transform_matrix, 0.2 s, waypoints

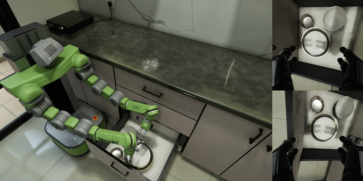R 679 -34 452, -2 15 -99, -18 97 15, 121, tips 18 -68 147, 18 68 147, -18 68 147, -18 -68 146. L 661 146 426, -13 -22 -97, -8 97 -21, 121, tips 18 69 146, 18 -68 147, -18 -69 147, -18 69 147. Camera 943 -399 1515, -37 59 -71, 85 53 0
right matrix: -0.984 -0.176 -0.024 0.679 -0.178 0.972 0.153 -0.034 -0.003 0.155 -0.988 0.452; gripper: 0.121; thumb: 0.018 -0.068 0.147; index: 0.018 0.068 0.147; middle: -0.018 0.068 0.147; ring: -0.018 -0.068 0.146
left matrix: -0.989 -0.077 -0.129 0.661 -0.047 0.974 -0.220 0.146 0.142 -0.211 -0.967 0.426; gripper: 0.121; thumb: 0.018 0.069 0.146; index: 0.018 -0.068 0.147; middle: -0.018 -0.069 0.147; ring: -0.018 0.069 0.147

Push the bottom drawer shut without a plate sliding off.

right matrix: -0.987 -0.157 0.017 0.651 -0.150 0.967 0.206 -0.082 -0.049 0.201 -0.978 0.473; gripper: 0.120; thumb: 0.018 -0.067 0.147; index: 0.018 0.067 0.146; ring: -0.018 -0.067 0.146
left matrix: -0.989 -0.069 -0.131 0.665 -0.039 0.975 -0.219 0.140 0.143 -0.212 -0.967 0.450; index: 0.018 -0.069 0.147
